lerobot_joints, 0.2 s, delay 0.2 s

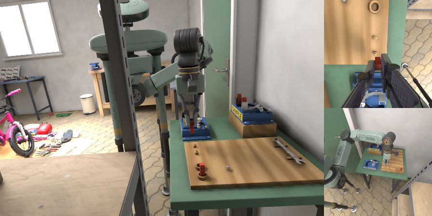R joints -87 113 71 108 63 99 -19, 608 194 938, 1 0 -100, -14 -99 0, 11. Torso joints 542. Base. Camera 1189 60 1177, -95 7 -31, 10 99 -9
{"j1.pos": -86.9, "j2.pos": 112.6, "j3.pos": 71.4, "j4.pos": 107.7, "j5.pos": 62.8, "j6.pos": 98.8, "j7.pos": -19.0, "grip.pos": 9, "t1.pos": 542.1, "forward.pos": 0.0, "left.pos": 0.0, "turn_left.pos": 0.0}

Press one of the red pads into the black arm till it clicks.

{"j1.pos": -102.4, "j2.pos": 110.7, "j3.pos": 61.2, "j4.pos": 119.5, "j5.pos": 56.9, "j6.pos": 102.5, "j7.pos": -18.4, "grip.pos": 0, "t1.pos": 542.1, "forward.pos": -0.1, "left.pos": 0.0, "turn_left.pos": 0.0}
